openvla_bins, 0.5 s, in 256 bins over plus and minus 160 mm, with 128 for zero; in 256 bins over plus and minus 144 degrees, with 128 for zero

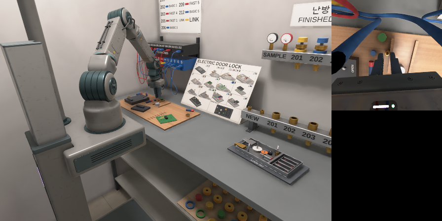R -49 -95 1378, 13 86 49, 78 21 -59, 15. Base. Camera 511, -5 -92 -40

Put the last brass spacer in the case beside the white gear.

130 136 132 128 128 128 60 128 128 128
